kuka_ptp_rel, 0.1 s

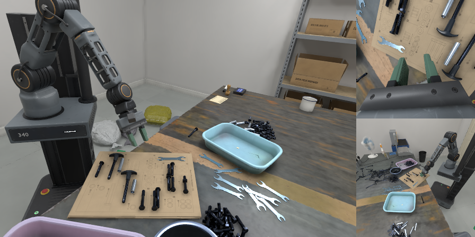R joints -59 29 119 95 -11 123, 339 398 96, 42 33 -85, 35 -92 -19, 36. Torso joints 464. Camera 998 359 540, -85 24 -46, 24 97 6

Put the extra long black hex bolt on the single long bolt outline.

PTP_REL {A1 -0.36, A2 0.36, A3 -0.67, A4 -4.46, A5 2.29, A6 1.53}
